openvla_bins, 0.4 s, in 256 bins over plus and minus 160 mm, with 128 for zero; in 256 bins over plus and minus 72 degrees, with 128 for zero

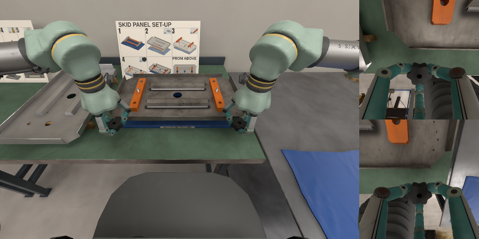R 196 16 452, 1 66 75, 87 37 -33, 33, tips 0 -24 145, 22 12 145, -21 13 145. L -214 17 452, 0 66 75, 86 -38 35, 34, tips 0 25 145, 22 -12 145, -22 -12 145. Base. Head 0 48. Camera 1295, 0 -67 -75

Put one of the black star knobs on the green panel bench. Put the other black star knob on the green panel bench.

128 151 155 128 128 128 33 128 128 128 128 128 128 128 128 128 127 152 154 128 128 129 34 128 127 127 128 128 128 128 128 128 128 128 128 128 128
